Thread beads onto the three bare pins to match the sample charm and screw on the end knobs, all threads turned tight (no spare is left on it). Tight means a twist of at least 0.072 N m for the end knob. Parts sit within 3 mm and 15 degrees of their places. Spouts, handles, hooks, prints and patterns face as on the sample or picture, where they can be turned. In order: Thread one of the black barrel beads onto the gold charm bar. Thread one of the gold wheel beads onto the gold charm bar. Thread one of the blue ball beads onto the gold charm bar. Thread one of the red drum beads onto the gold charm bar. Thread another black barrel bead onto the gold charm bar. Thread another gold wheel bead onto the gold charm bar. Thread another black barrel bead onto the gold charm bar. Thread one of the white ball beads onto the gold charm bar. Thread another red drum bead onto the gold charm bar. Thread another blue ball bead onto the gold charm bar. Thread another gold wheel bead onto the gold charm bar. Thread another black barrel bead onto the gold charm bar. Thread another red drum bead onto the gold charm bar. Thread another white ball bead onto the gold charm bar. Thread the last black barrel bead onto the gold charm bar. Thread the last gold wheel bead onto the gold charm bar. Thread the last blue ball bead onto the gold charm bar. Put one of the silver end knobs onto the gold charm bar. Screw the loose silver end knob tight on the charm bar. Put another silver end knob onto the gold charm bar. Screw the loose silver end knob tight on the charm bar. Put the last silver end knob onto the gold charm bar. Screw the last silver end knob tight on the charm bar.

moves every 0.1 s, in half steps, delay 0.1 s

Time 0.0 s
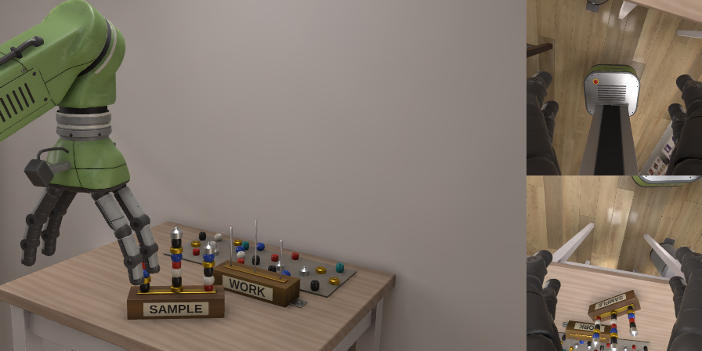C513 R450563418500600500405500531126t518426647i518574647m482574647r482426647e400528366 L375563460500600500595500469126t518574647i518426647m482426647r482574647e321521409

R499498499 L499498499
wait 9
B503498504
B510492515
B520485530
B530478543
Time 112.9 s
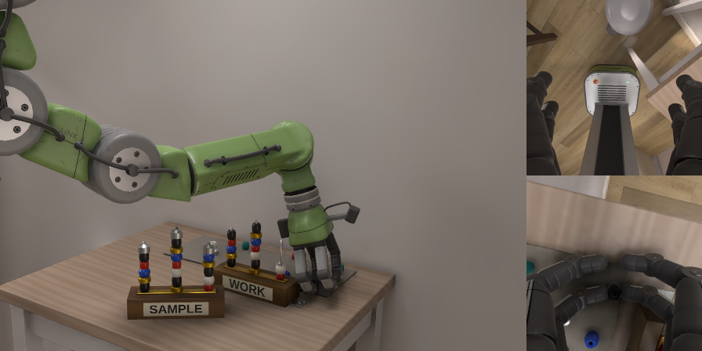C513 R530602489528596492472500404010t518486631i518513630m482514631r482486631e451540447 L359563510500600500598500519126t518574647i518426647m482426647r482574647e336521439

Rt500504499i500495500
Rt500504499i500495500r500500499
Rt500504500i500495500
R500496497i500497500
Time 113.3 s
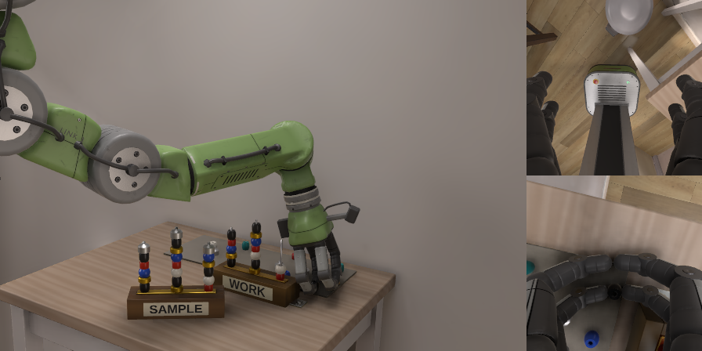C513 R530602489528596492472500404000t518491630i518507631m482515631r482485631e451540447 L359563510500600500598500519126t518574647i518426647m482426647r482574647e336521439

R499478496t500503500
R497454497t500500499i500497498m500497499r500502499
R491432494500504500500t500500498i500496497m500496498r500504498
R484416490500508500500t500501498i500495497m500495498
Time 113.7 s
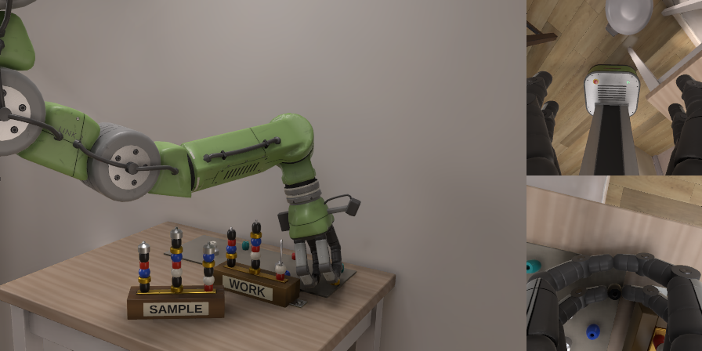C513 R530597489528596492472500404000t518493631i518506631m482515631r482485631e451538447 L359563510500600500598500519126t518574647i518426647m482426647r482574647e336521439

R471412483500512500500t500502499i500496498
R460416478499518501500r500503499
R452432472499522501500
R447450471499524501500
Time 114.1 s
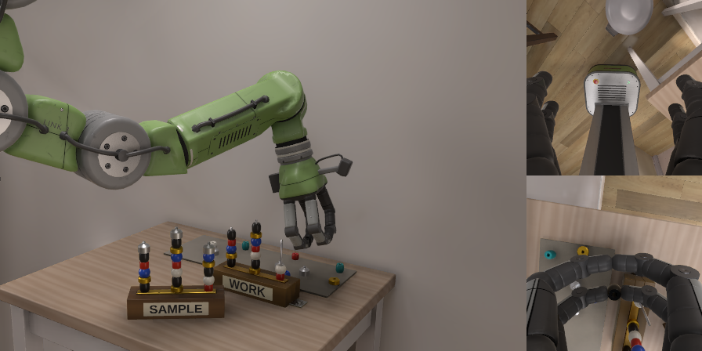C513 R524579486528595489463500407000t518492630i518505630m482513630r482486630e447534445 L359563510500600500598500519126t518574647i518426647m482426647r482574647e336521439

R454476475499520501500
R467498482499516501500
R481504488
hold
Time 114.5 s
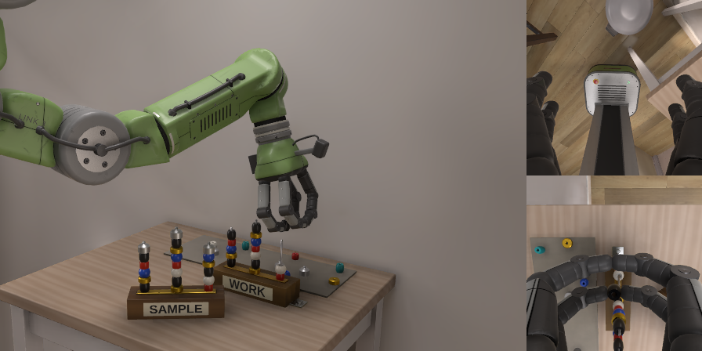C513 R515573481526595485450500414000t518492630i518505630m482513630r482486630e442532441 L359563510500600500598500519126t518574647i518426647m482426647r482574647e336521439

hold
hold
R500506497t500501499i500497498
R499514496
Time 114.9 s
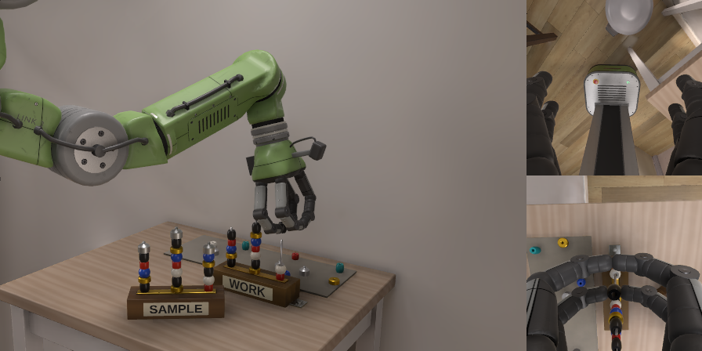C513 R514574480525596485449500414000t518492630i518505630m482513630r482486630e441532441 L359563510500600500598500519126t518574647i518426647m482426647r482574647e336521439

R499514496
R499510499
R499510499
R499514499
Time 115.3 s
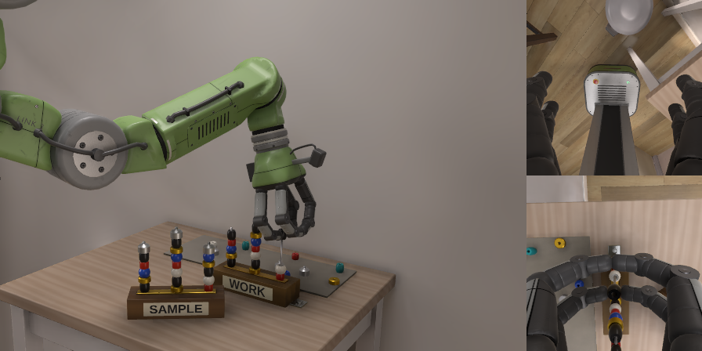C513 R514577480525596485449500414000t518492630i518505630m482513630r482486630e441534441 L359563510500600500598500519126t518574647i518426647m482426647r482574647e336521439

R499530499e496506496 Le501502501
R497544497t500501499i500498499m500497499
R497540497t500497499i500503499m500500499r500500499
R500526497t500490502i500512500m500505500r500495500
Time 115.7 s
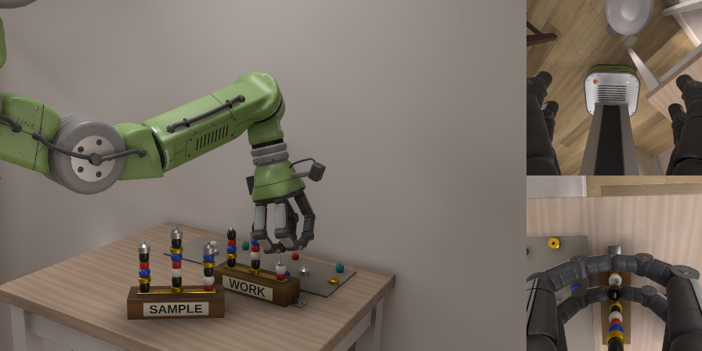C513 R514584480525596484449499414000t518492630i518505630m482513630r482486630e441536440 L359563510500600500598500519126t518574647i518426647m482426647r482574647e336521439

R499512499t500486502i500517500m500509500r500492500
Rt500488502i500515501r500492501
R497498497t500494500
Rr500498500
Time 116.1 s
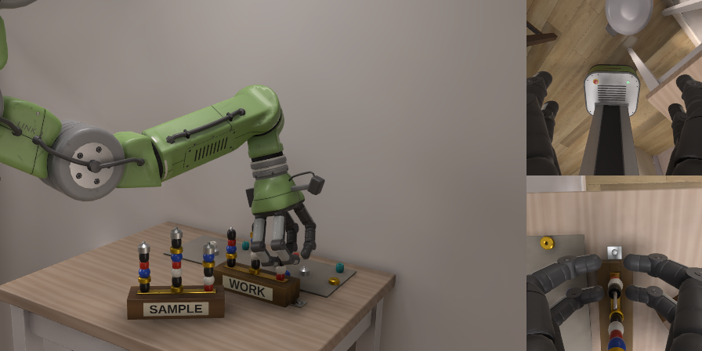C513 R514587480525596485449500414024t518479632i518519630m482520630r482480630e440537440 L359563510500600500598500519126t518574647i518426647m482426647r482574647e336521439

Rt500500499
hold
R500478497
R501450499
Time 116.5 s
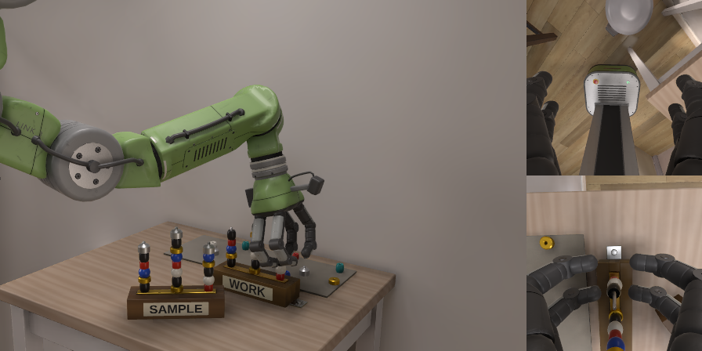C513 R514587480525596485449499414030t518477631i518523631m482522631r482478630e440537440 L359563510500600500598500519126t518574647i518426647m482426647r482574647e336521439

R519436510499506496500
R544440526496514493500
R566482539494520492500
R574538544493524490500
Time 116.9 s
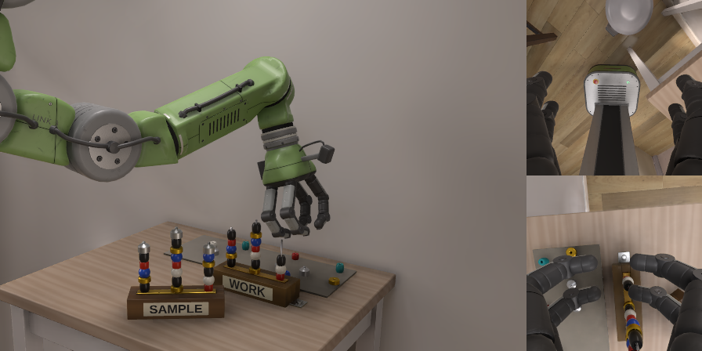C513 R521575484527594481443500418030t518477631i518523631m482522631r482478630e445532445 L359563510500600500598500519126t518574647i518426647m482426647r482574647e336521439

R570568543493522490500
R560574536494518492500
R541564523497512492500
R523550514498506493500
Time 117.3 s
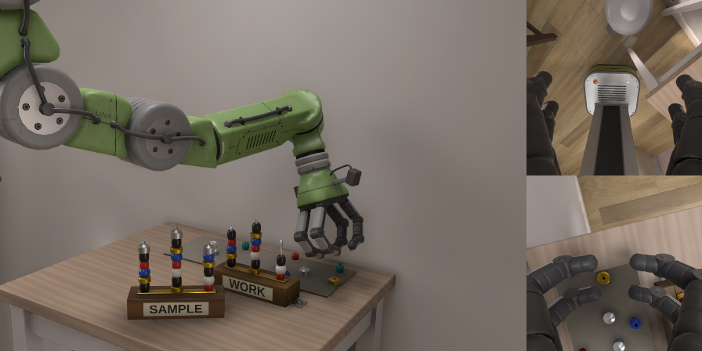C513 R536590493528591470431498428030t518477631i518523631m482522631r482478630e459531458 L360563510500600500598500519126t518574647i518426647m482426647r482574647e336521439

R509530506501502496500
hold
R497502497
hold
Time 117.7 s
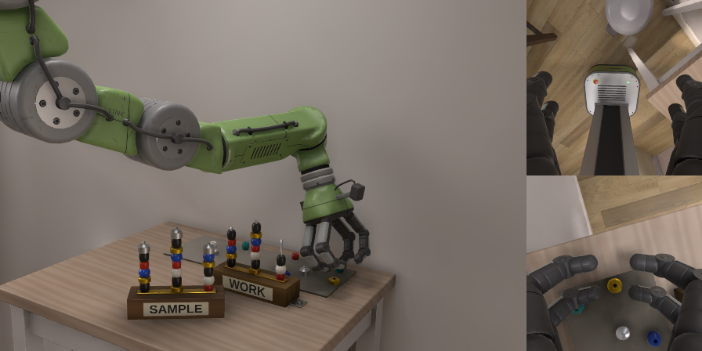C513 R538595494530591470429500429030t518477631i518523631m482522631r482478630e462531461 L359563510500600500598500519126t518574647i518426647m482426647r482574647e336521439

hold
hold
R500512497
R501524496
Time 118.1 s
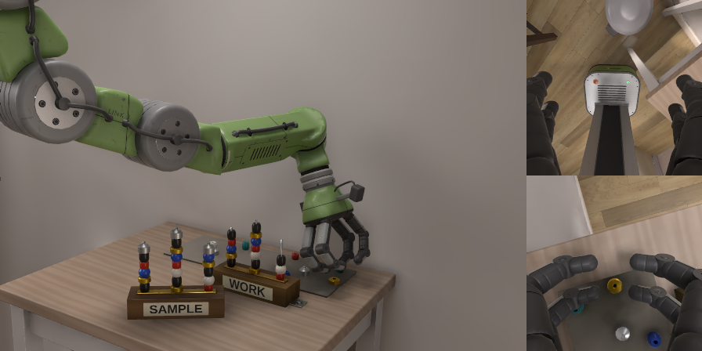C513 R538596494530591470429500429030t518477631i518523631m482522631r482478630e462532461 L359563510500600500598500519126t518574647i518426647m482426647r482574647e336521439

R500524497
R499520499t500504500i500497500m500497500r500503500
R499514499t500506500i500495500m500495500r500505500
R499508496i500495500m500495500
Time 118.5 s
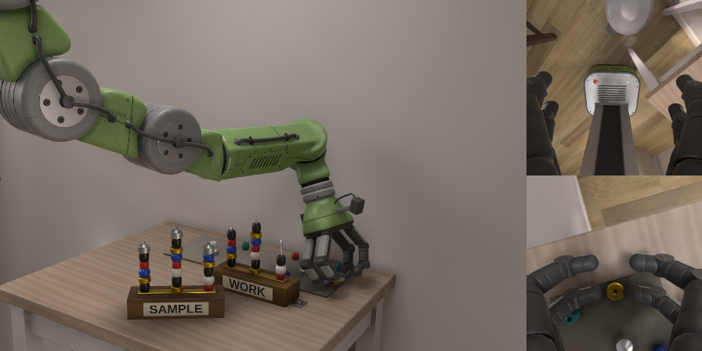C513 R538601494530591470429500429026t518479631i518521631m482521631r482479630e463533462 L359563510500600500598500519126t518574647i518426647m482426647r482574647e336521439

Rt500503500i500495500m500495500r500505500
R497500497t500502500i500495500m500495500r500505500
Rt500502500i500495500m500495500r500505500
Rt500503500i500495500m500501500r500499500
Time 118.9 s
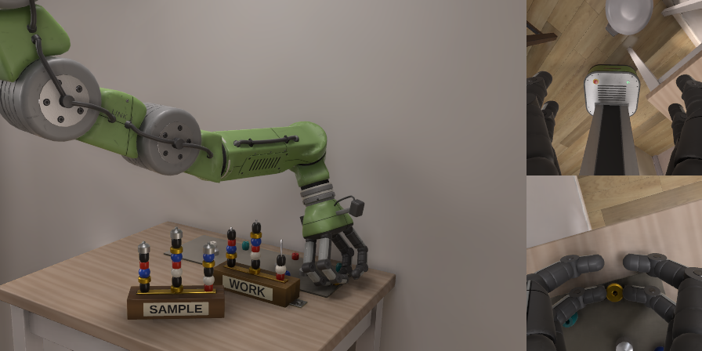C513 R538602494530591470429500429016t518484631i518515631m482516631r482484630e463533461 L359563510500600500598500519126t518574647i518426647m482426647r482574647e336521439

Rt500504500i500495500m500501500r500499500
Rt500504500i500495500
Rt500504500i500495500
Rt500504500i500495500
